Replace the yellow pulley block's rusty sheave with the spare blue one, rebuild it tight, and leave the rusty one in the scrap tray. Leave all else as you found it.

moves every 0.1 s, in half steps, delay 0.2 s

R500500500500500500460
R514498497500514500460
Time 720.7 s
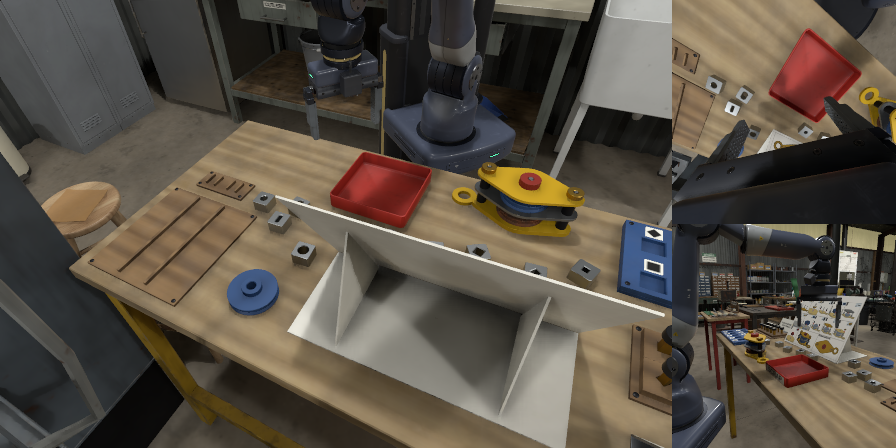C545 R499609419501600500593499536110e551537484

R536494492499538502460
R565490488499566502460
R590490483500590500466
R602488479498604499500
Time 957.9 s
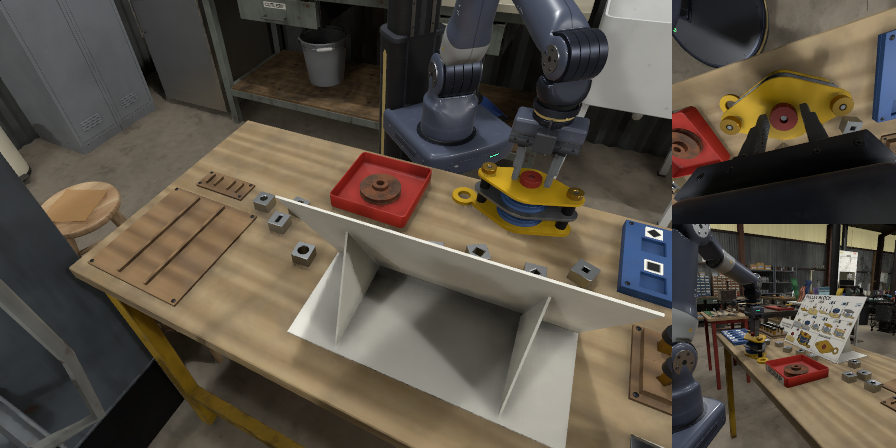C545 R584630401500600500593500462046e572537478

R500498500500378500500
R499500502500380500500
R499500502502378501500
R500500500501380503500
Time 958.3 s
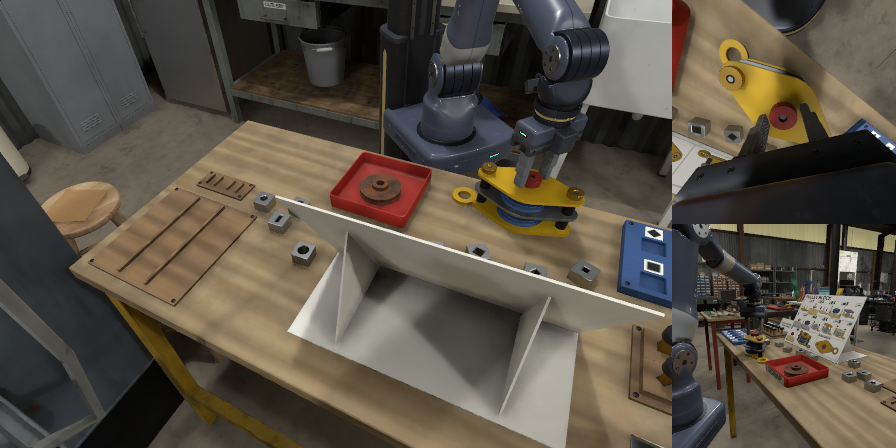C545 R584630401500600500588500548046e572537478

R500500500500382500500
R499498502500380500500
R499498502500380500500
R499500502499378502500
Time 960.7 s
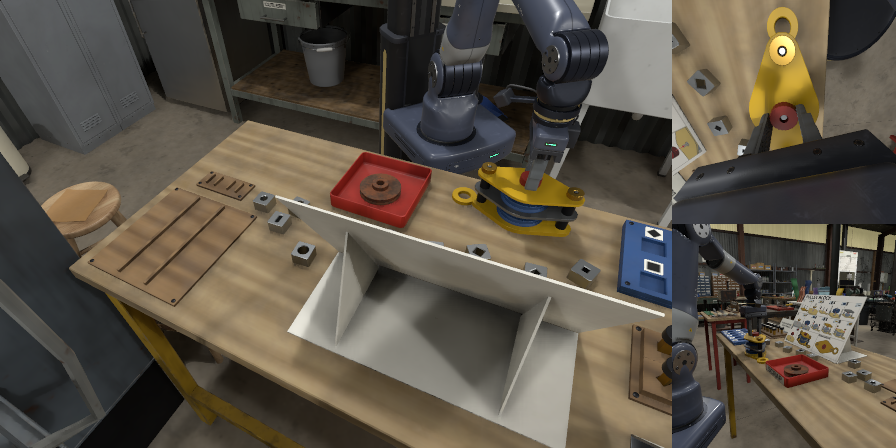C545 R584630401500600500542500591037e573537477

R500500500498622499500
R500500500498622499500
R500500500498620499500
R500500500498620499500
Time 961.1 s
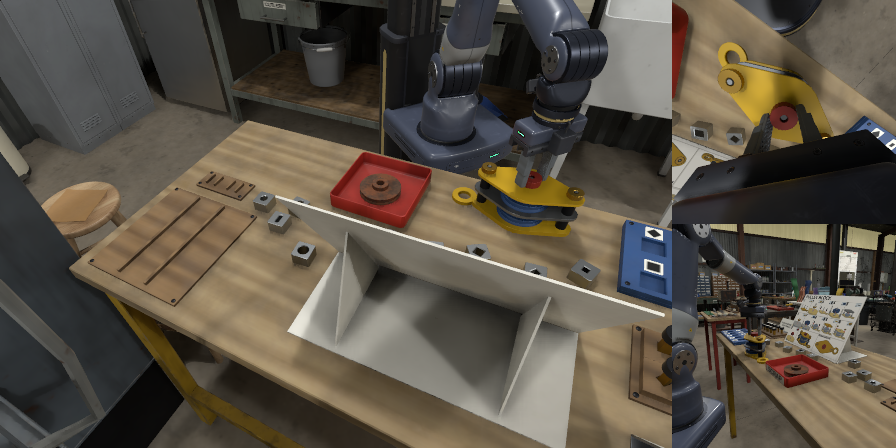C545 R584630401500600500597500523037e572537477

R500500500498620499500
R500500500499622497500
R500500500499622497500
R500500500498622499500
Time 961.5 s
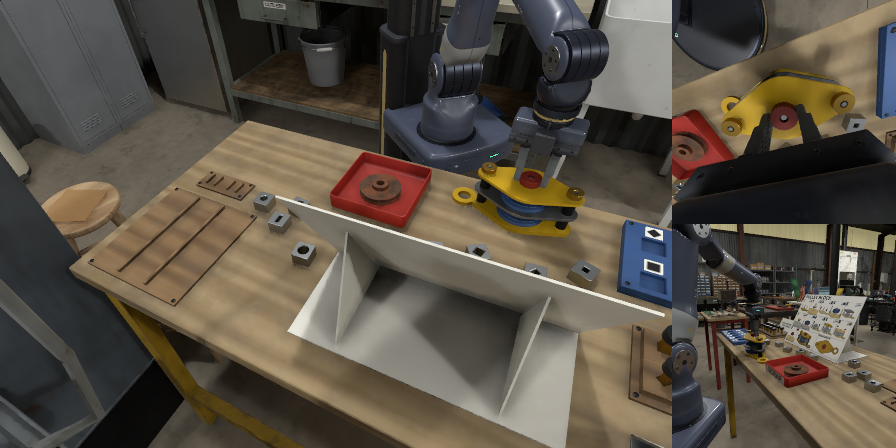C545 R584630401499600500572501430037e573537477

R500500500498622499500
R500500500497618498500
R500500500497620501500
R500500500497620501500
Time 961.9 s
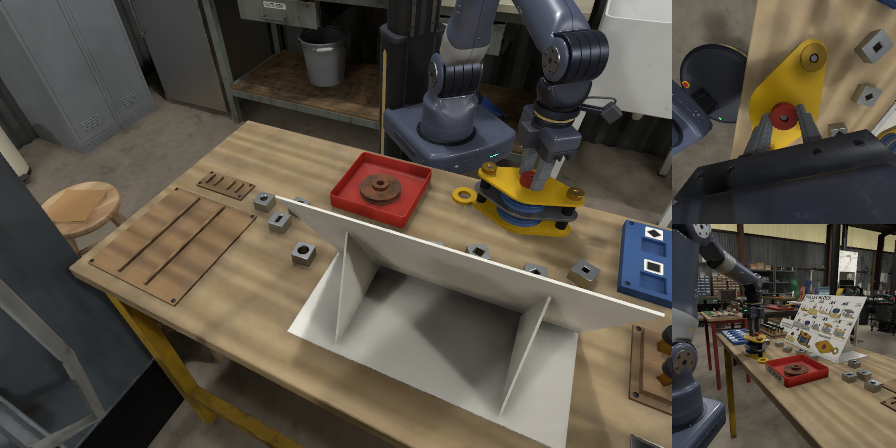C545 R584630401500600501501501400036e573537477

R500500500497622501500
R500500500498612499500
R500500500498570499500
R500500500499524502500
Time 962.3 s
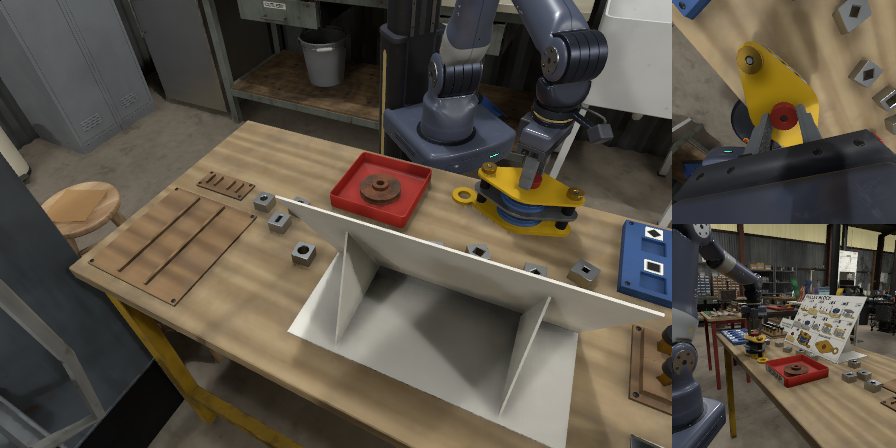C545 R584631401500600501422500437036e572537477

hold
hold
R500500500500450500514
R500500500499400502510
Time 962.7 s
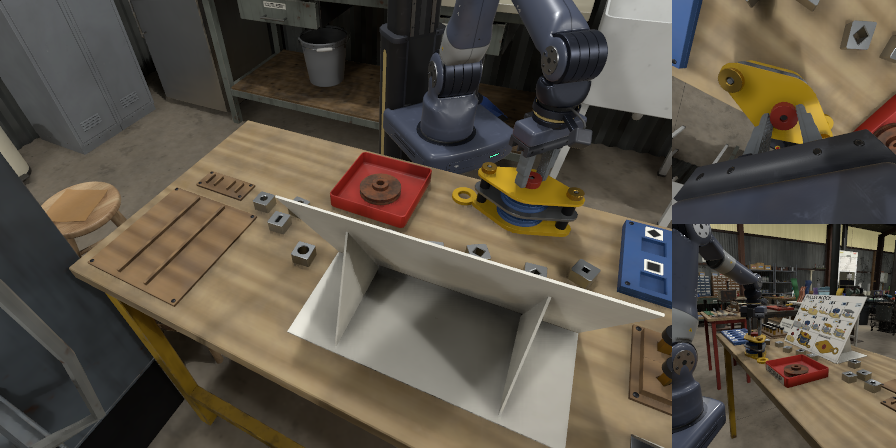C545 R584631401500600500407500464036e573537477

R499500502499382502500
R499498502500380500500
R499498502502380501500
R500500500501380503500
